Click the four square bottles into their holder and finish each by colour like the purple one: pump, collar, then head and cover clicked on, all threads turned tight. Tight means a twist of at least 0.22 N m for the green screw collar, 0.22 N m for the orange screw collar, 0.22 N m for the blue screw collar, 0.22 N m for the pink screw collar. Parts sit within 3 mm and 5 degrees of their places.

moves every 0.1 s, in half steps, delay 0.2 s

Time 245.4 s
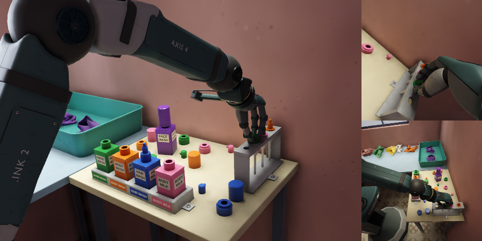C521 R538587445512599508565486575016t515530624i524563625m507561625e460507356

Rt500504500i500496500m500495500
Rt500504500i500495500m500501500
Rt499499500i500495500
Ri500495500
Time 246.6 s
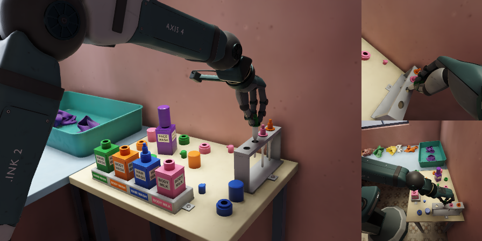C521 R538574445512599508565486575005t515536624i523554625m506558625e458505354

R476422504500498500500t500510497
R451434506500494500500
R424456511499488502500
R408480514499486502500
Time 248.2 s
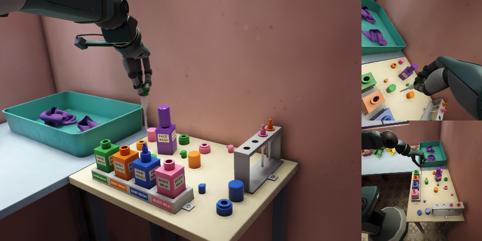C521 R471555455506600508528491596004t515536624i524553624m507558625e435496339

R402512515499480502500
R418514513499484502500
R446514510499490502500
R471512505499494502500t500512496i499497499
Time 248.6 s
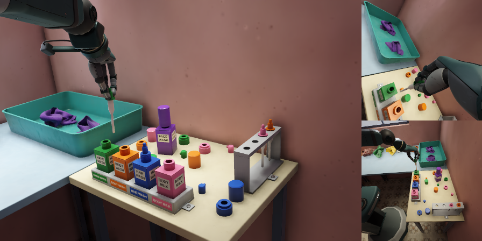C521 R447557458504600507511492599004t515536624i524553624m507558625e432496338

R484508502t500510497m499493497
Rt500509497i499498500
hold
hold
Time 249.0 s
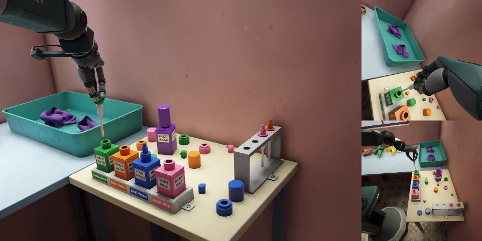C521 R441559459503600507507493599005t515536624i523553625m507558625e431496340

hold
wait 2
R501522498501496498500
R499546497502494494500
R498564499
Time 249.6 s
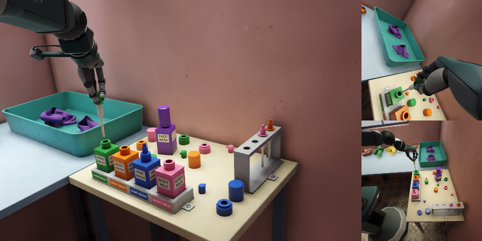C521 R441559459503600507507493599005t515536624i523553625m506558625e431496340

R500572500
R500570500500500500500
R500560500
R500546500
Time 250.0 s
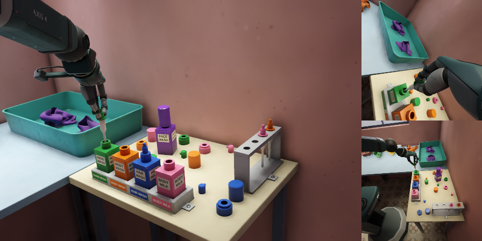C521 R441570459505600508504492600005t515536624i523553625m506558625e432497342

R500534500t499509497
R501530498
R500528500
R500518500
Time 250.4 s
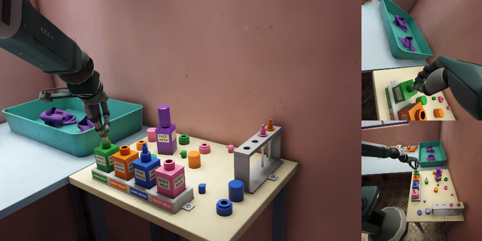C521 R441583459505600508504492600005t515536624i523553625m506558625e432498346

hold
Rt499510497i500498499
Rt499512496i500497498m499492496
Rt500510497i500497499m500494497
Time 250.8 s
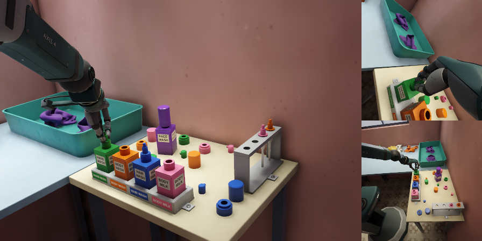C521 R441587459505600508504492600005t514536624i523553625m506558625e432498347

Rt500503499i500499500m500498499
Rt500499500i500502501m500501500
Rt500496500i500504500m500503500
Rt500495500i500506500m500505500
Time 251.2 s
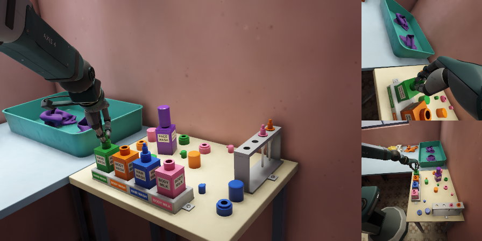C521 R441587459505600508504492600005t514536624i524552625m506558625e432498347

Rt501487500i500517500m500512500
Rt501491500i500520500m500509500
Rt501495500i500512500m500505500
Ri500502500
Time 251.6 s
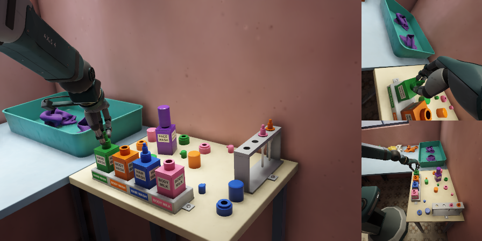C521 R441587459505600508504492600024t515526624i524564625m506567625e432498347

hold
R500494500
R503470499
R507442500500502500500
R521426497500504500500
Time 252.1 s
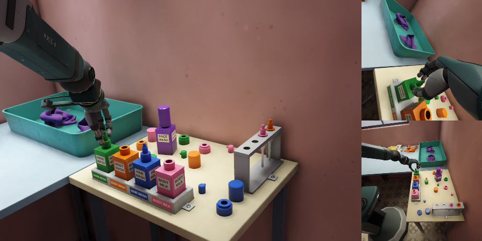C521 R441587459505600508504492600031t515524624i524570625m506570625e432498347

R538422496500508500500
R562436497502514501500
R584458495502518501500
R600482496503520499500
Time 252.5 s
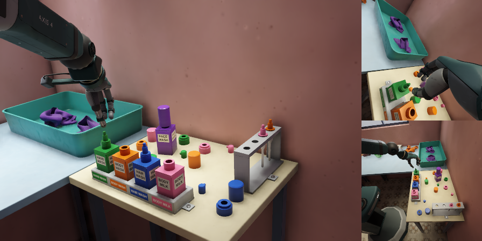C521 R444574459506600508507492599031t515524624i524570625m506570625e432497342

R609500494503522499500
R611508493501522498500
R612510492501522498500
R612512492501522498500
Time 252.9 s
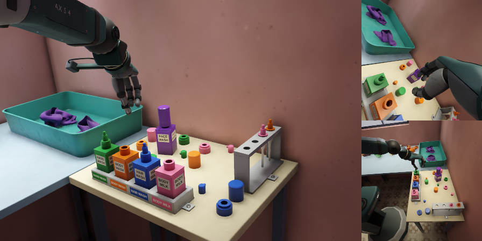C521 R465567458506599508523490597031t515524624i524570625m506570625e435497342

R612512492503520499500
R612512492501520498500
R612510492501520498500
R612510492503518499500
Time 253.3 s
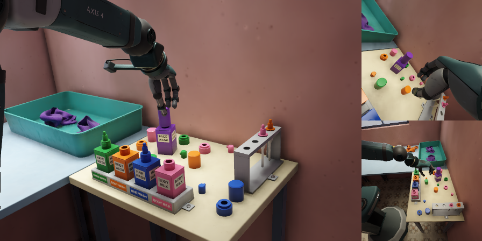C521 R489569457508599508538489592031t515524624i524570625m506570625e440498347

R611510491504518498500
R611510491501518498500
R610510492501516498500
R607514493502516497500
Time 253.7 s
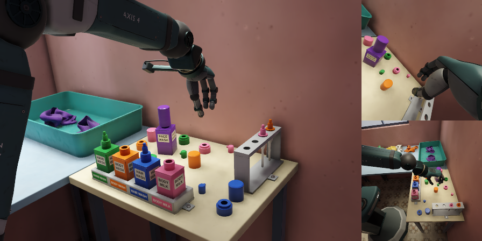C521 R512571455509599508551488585031t515524624i524570625m506570625e448502353

R603518492504514498500
R588524493501512498500
R571530493501510498500
R544528495
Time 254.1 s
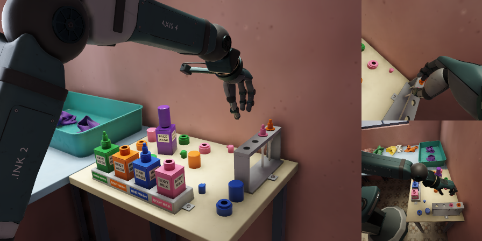C521 R532573454511599508560487579031t515524624i524570625m506570625e459508359

R519520496501502498500
R506510499
R501504498
hold
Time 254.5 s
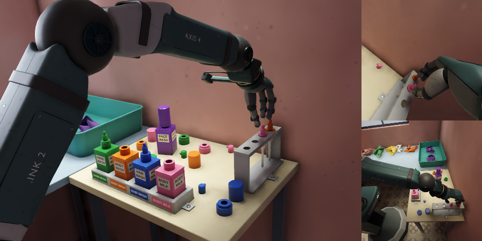C521 R545580453512599508564486575031t515524624i524570625m506570625e465512362

R500500500
hold
hold
hold
R500514500t500505500i500496500m500495500
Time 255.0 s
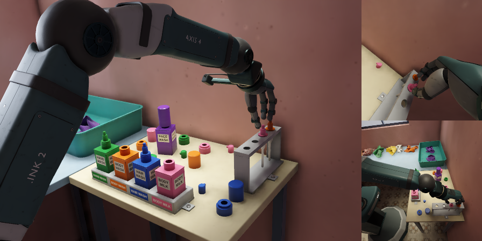C521 R545580453512599508564486575031t515524624i524570625m506570625e465512362

R500528500
R500532500m500495500
R500528500t500504500i500496500m500495500
R500516500m500495500
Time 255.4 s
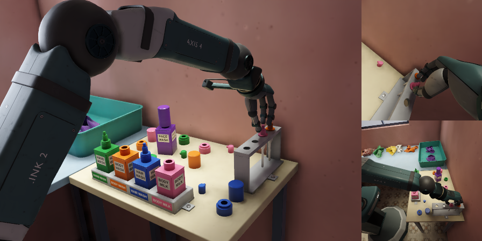C521 R545584453512599508564486575023t515528624i524566625m506566625e465512362

Rt500503500i500496500m500495500
Rt500503500i500496500m500495500
Rt500504500i500496500m500495500
Ri500496500m500495500
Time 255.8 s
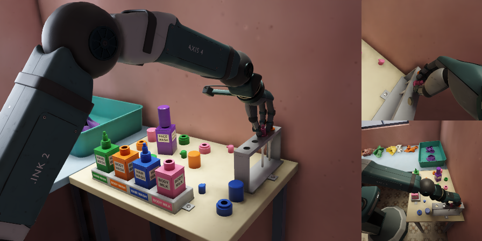C521 R545587453512599508564486575014t515532624i524562625m506560625e466513363

Rt500499500i500496500m500499500
Ri500496500m500500499
Ri500496500
Ri500496500
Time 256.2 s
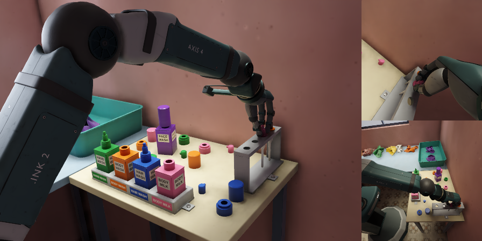C521 R545587453512599508564486575009t516533625i524558625m506557626e466513363

R500496500i500495500
R500470500t500503500i500499500m500499500
R498438499t500508498i499498499m500497499
R498418499
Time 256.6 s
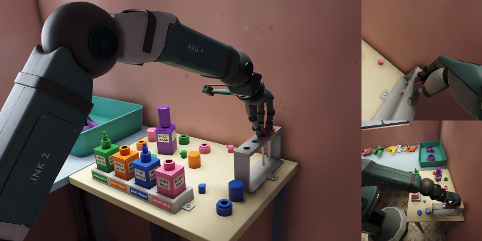C521 R545587453512599508564486575009t516532624i524554626m506557625e466513363

R500412500t500508498i499497498m500496498
R500412500t500508498i499496498m500495498
R495418497t500509497
R473434487499498502500t501510497i499495498m499494497
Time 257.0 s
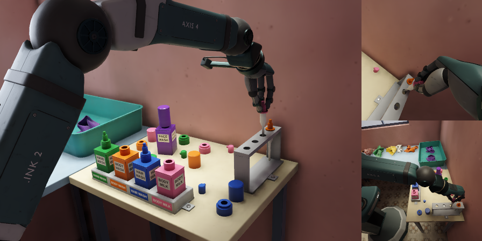C521 R545568453512599508564486575006t516534624i524553625m506557625e464511361

R445454474499496502500
R422474462499494502500t500510497m499493497
R408490455498494503500t500511496
R402498453498492503500t501513496i499494498m500493497
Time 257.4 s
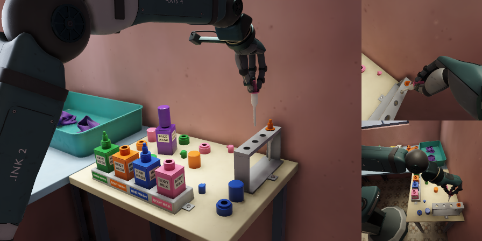C521 R537556449511599508563487577005t516535624i524553625m506556625e458506356

R400502452498492503500t501514496m500492497
R399504454495490504500i498494498
R399506454495490504500i498495498m500492496
R401506455498490503500
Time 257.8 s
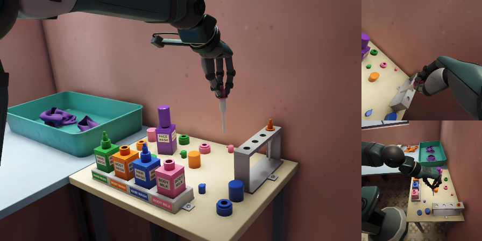C521 R516555439510599507558488580004t516535624i524552625m506556625e444498342

R402506456498488503500
R409508460495488504500
R422512466495490504500
R448514478498494503500
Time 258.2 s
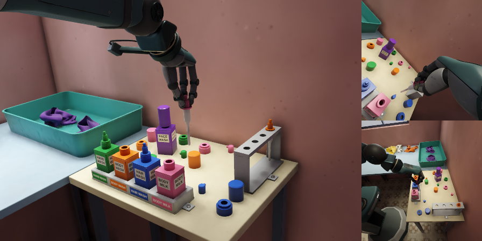C521 R495557429508600506552491585004t516535624i523552625m507556625e432495327

R472512492499496502500
R488508500
R496506500
hold
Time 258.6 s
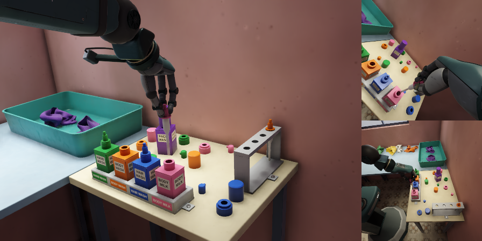C521 R485559424506600505548493587004t516535624i523552625m507556625e427495319

hold
hold
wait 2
R501520503498496499500
R501544506496494500500t500513495i499496498m499491496
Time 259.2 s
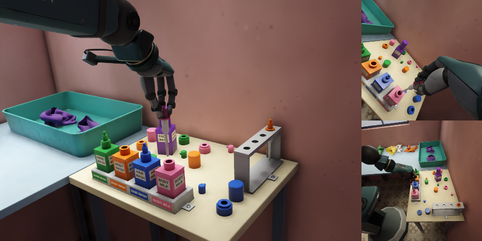C521 R485560424506600505548493588004t516535624i523552625m507556625e427495319

R500564504496496500500
R500572500
R500568500
R500560500
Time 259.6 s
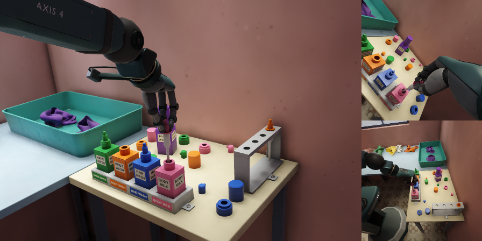C521 R485570425506600502545495589004t516535624i524552624m506556625e428495322

R500546500
R500532500
R500530500
R500528500
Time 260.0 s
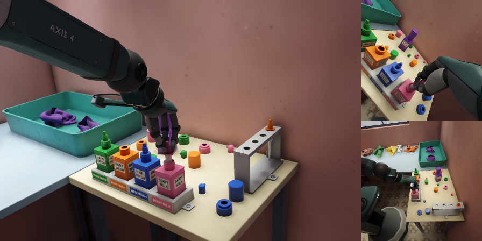C521 R485582425507600503545495589004t516536624i524552624m506556625e431495326

R500516500
R500506500
hold
hold
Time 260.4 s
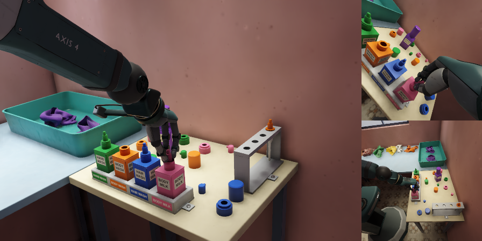C521 R485586425507600503545495589004t516535624i524552624m506556625e432495328

Rt499510497i499497499m500493497
Rt500503499i500499500m500498499
Rt500499500i500501500m500501500
Rt500497500i500503500m500503500
Rt500495500i500505500m500505500
Rt500488500i501516500m500513500
Rt500491500i500519500
Rt499496500i500512500m500507500
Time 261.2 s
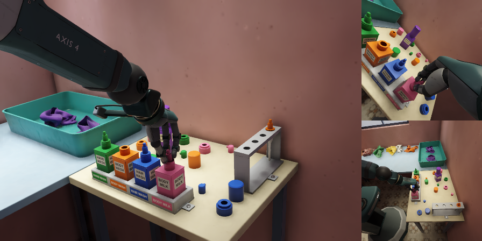C521 R485587425507600503545495589009t516533624i524554624m506558625e432495328

Ri500503501
hold
R500494500
R503470499
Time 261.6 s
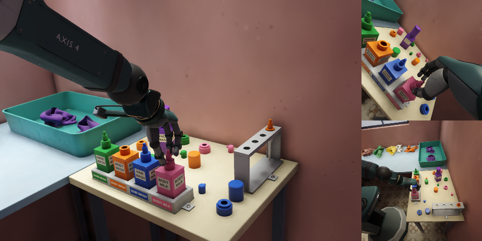C521 R485587425506600503545495589032t515524624i524571624m506570625e432495329

R506444502500502500500
R516428508502504501500
R530426517503508502500
R552438526507516504500
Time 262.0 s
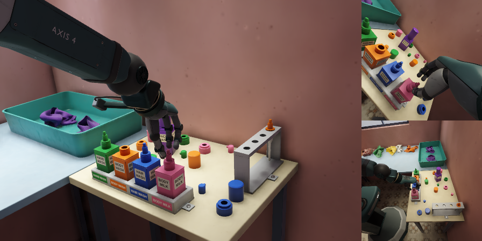C521 R485581425506600503546495589030t515524624i524570625m506570625e431495326

R572458537508520505500
R586484544508522505500
R594502546510524507500
R594512546511524505500
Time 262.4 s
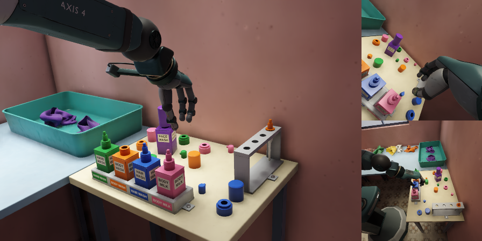C521 R496567431504600506555493583030t515524624i524570625m506570625e434495330

R594514546511522505500
R594514546511522505500
R594516546514520504500
R594516546514520504500
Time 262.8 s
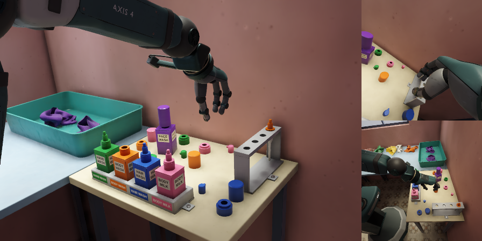C521 R513568440501599512568491573030t515524624i524570625m506570625e445499344

R591516547511520505500
R591518544511518505500
R584522543512516503500
R571528534511514502500
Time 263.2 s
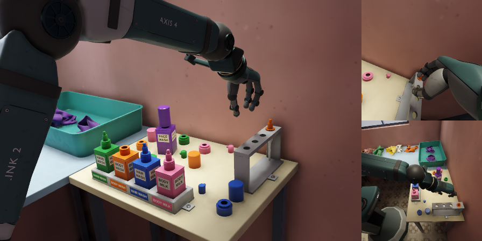C521 R533571451499598520579488561030t515524624i524570625m506570625e458506356

R555534526509510501500
R532530516506506502500
R515520507
R504510500
